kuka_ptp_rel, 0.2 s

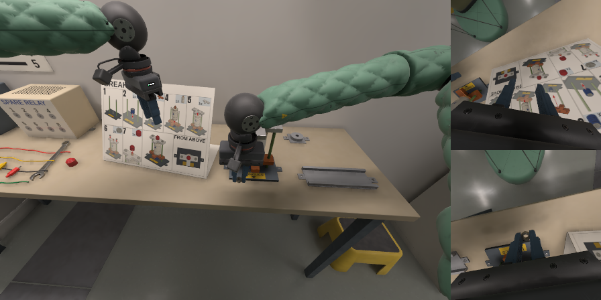R joints 109 41 -101 141 -81 80 -75, 466 -78 71, 0 0 -100, 14 99 0, 16. L joints 122 49 -103 124 113 -88 23, 597 164 213, 0 0 -100, 76 65 0, 42. Torso joints 484. Camera 146 -7 453, 76 -7 -65, -9 -100 0

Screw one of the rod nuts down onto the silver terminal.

R: PTP_REL {A1 2.68, A2 0.61, A3 3.41, A4 -1.23, A5 5.44, A6 2.33, A7 -13.50}
R: GRIP(0.4)
L: PTP_REL {A1 -0.09, A2 0.01, A3 -0.07, A4 0.05, A5 -0.12, A6 0.09, A7 0.02}
SET_torso({t1 1.4})
